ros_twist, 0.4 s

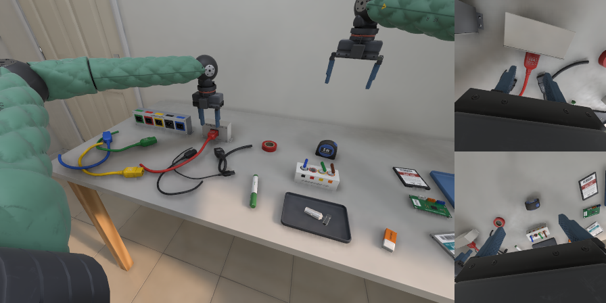R 918 66 283, 0 0 -100, 0 -100 0, 110. L 728 497 104, 0 -3 -100, 20 -98 3, 56. Camera 139 52 466, 70 43 -56, 52 -85 0

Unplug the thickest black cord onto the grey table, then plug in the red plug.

right_twist: {linear: {x: 0.000, y: 0.000, z: 0.000}, angular: {x: 0.00, y: 0.00, z: 0.00}}
right_gripper: {position: 0.110}
left_twist: {linear: {x: -0.011, y: -0.002, z: 0.053}, angular: {x: 0.02, y: -0.01, z: -0.01}}
left_gripper: {position: 0.056}
